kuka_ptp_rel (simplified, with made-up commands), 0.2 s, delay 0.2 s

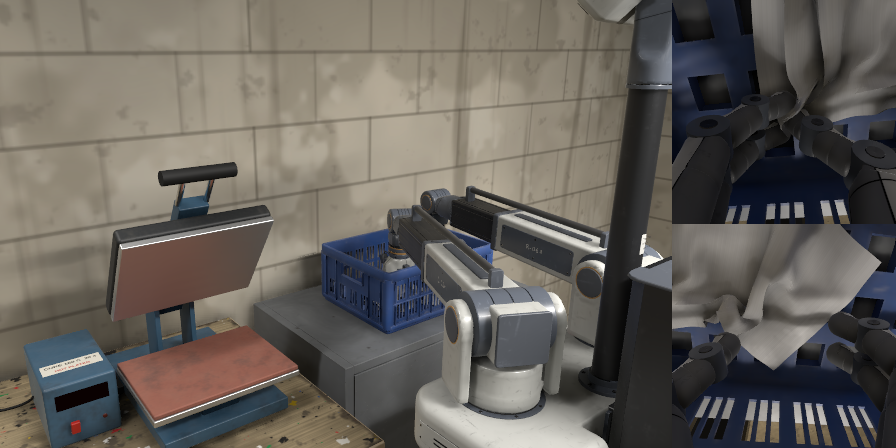R joints 6 93 137 0 -90 75, 614 -233 962, 4 -1 -100, 15 -99 2, 60, tips 0 -39 146, 12 38 147, -12 38 147. L joints -27 89 196 -1 -88 107, 609 -102 930, 3 1 -100, -16 -99 -2, 0, tips 0 8 145, 12 0 146, -12 -2 146. Torso joints 673. Camera -481 876 1595, 78 -56 -28, -58 -81 -1

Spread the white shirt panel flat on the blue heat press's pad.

R: PTP_REL {A1 -0.05, A2 0.12, A3 -0.4, A4 0.00, A5 -0.11, A6 0.04}
R: GRIP(60.3)
